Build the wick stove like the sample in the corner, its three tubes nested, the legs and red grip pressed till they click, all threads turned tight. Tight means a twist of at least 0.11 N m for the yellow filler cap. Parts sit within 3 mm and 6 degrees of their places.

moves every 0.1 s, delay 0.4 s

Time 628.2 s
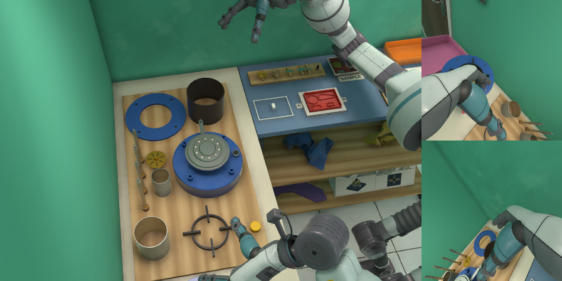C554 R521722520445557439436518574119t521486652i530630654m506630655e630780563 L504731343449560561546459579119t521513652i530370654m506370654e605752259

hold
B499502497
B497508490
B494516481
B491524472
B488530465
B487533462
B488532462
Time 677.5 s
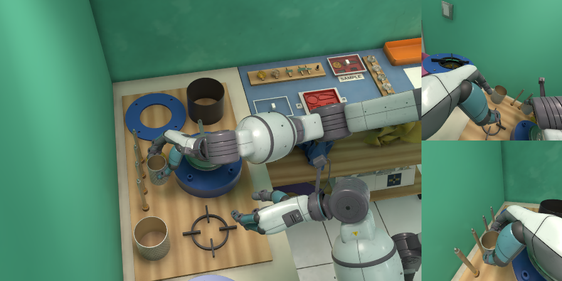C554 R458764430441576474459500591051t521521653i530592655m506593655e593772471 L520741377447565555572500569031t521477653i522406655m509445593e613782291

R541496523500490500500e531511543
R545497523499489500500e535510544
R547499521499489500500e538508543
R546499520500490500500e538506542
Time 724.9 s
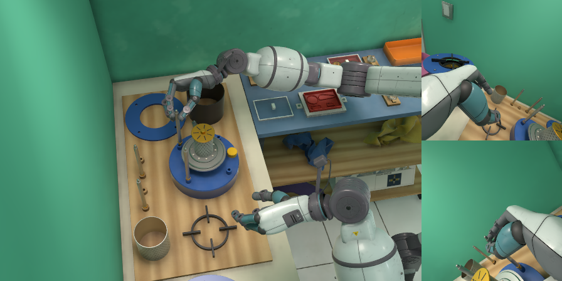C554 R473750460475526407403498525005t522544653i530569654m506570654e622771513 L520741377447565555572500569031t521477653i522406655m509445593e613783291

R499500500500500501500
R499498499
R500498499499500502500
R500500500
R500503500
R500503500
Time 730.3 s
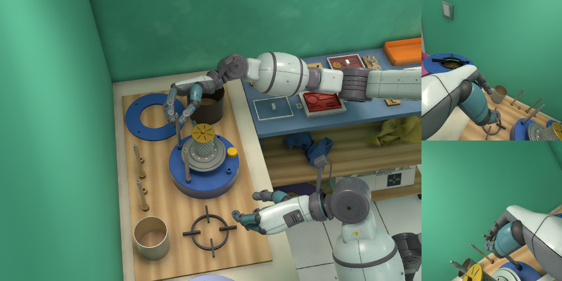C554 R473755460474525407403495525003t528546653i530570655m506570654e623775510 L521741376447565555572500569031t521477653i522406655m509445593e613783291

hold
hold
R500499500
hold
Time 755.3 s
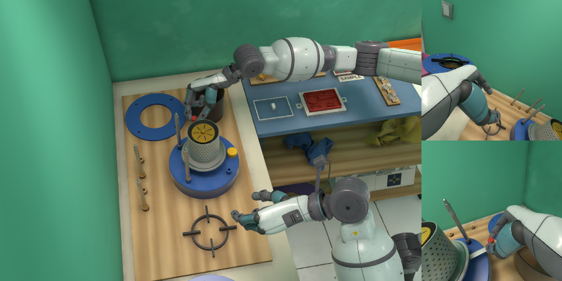C554 R486779480473576441409500541002t522544653i524576654m509556579e634762528 L520741377447565555572500569031t521477653i522406655m509445593e613783291

R500508501
R500508501
R500511500
hold
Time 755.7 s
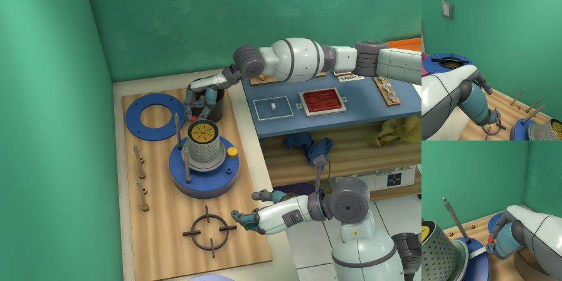C554 R486780480473576441409500541001t522545652i524576654m509556579e635762528 L520741377447565555572500569031t521477653i522406655m509445593e613783291

hold
hold
R499506500
R499503500
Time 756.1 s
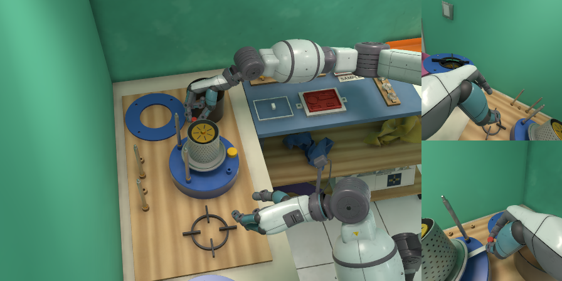C554 R486781480472576441409499541001t523545652i525575654m509556579e635763528 L521741376447565555572500569031t521477653i522406655m509445593e613783291

R499503500
hold
hold
R500501501
R500500501
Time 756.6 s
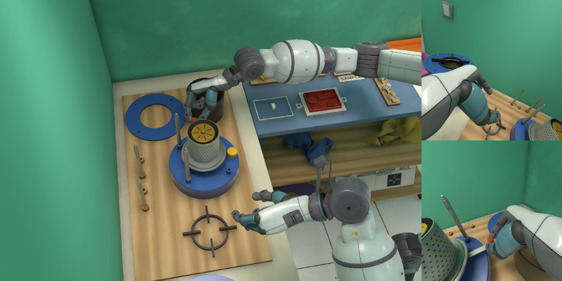C554 R486781480473576441409499541001t523545652i525575654m509556579e635763528 L520741377447565555572500569031t521477653i522406655m509445593e613783291

hold
hold
R499499500
R499498500
hold
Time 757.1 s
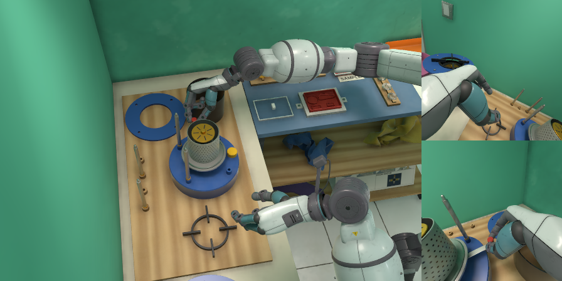C554 R486781480473576441409500541001t522545652i525575654m509556579e635763528 L520741377447565555572500569031t521477653i522406655m509445593e613783291

R500498501
hold
hold
R500500500
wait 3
R500500500
hold
hold
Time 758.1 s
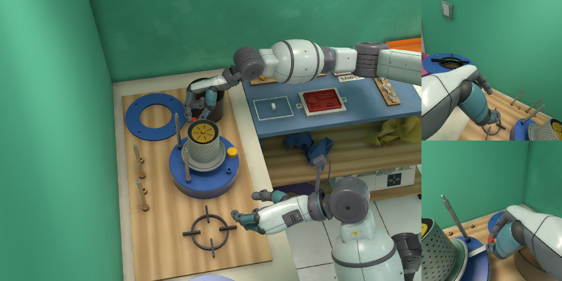C554 R486781480473576441409500541001t522545652i525575654m509556579e635763528 L520741377447565555572500569031t521477653i522406655m509445593e613783291

hold
R500499500t503523491i503476491
R500498501500499500500t501507498i501493498
Rt500499500i501500500
R500499501500499500500i501500500
R500499501500499500500i500501500
R500498501t501500500
R501492502t501498499i500503499
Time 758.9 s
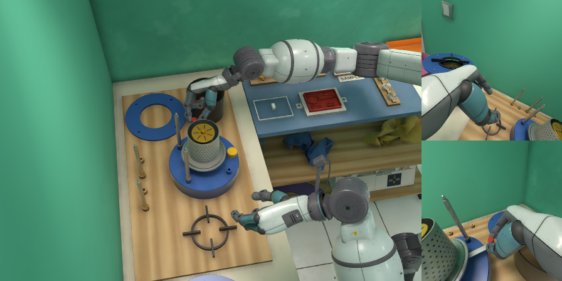C554 R485781480474576441409500541002t521543653i524576654m509556579e634762528 L520741377447565555572500569031t521477653i522406655m509445593e613783291

R502486505t500490500i499508500m500499505
R504478511500502500500t500486500i498512500m500500507
R507475515500504500500t499489501i498508501m500500507
R507481516500504500500t500496500i499502500m500500507
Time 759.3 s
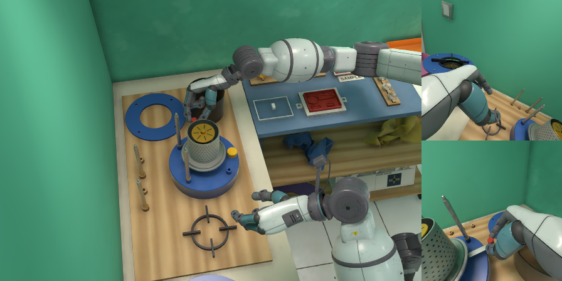C554 R486779480474576441408500540005t522541653i524578654m509556579e634762528 L520741377447565555572500569031t521477653i522406655m509445593e613783291

R505491514500504500500i500498500m500499506
R503498508m500500503
R501500502m500500502
Rm500500502
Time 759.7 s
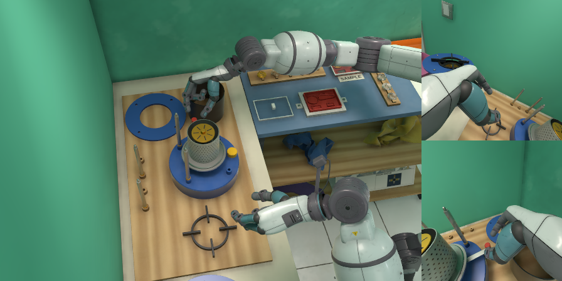C554 R488770486471576442410500544023t521529653i522589655m509556587e637758532 L520741377447565555572500569031t521477653i522406655m509445593e613783291

hold
hold
Rt499491502i499512500m499501506
Rt498467501i500537495m498513526
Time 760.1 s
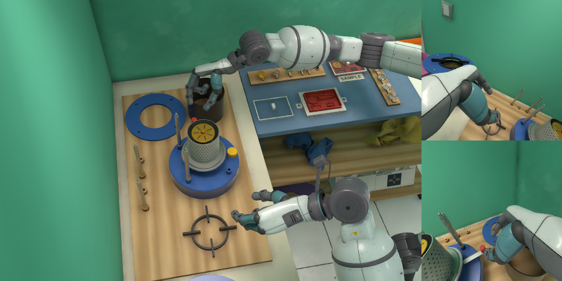C554 R489770488470576443411500546020t522530653i523587655m509555591e638757533 L520741377447565555572500569031t521477653i522406655m509445593e613783291

Rt498445492i501553488m496554547
Rt501438477i503558477m497588537
Rt501457478i504538481m499590513
Rt500477483i507521486
Rt500488490m501525491
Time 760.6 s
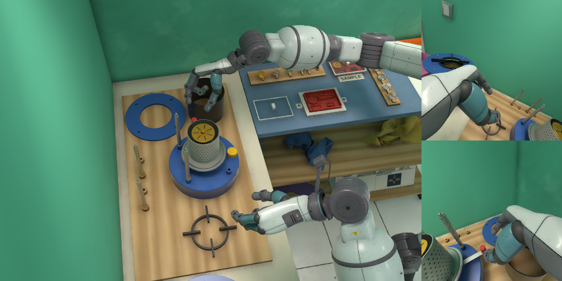C554 R489770488470576443411500546073t520500654i522620651m507568620e638757533 L520741377447565555572500569031t521477653i522406655m509445593e613783291

Rt501497495
hold
R501500503500501500500t500503501i500498503m500497503
R503501509500504500500t500506505i500494506m500493507
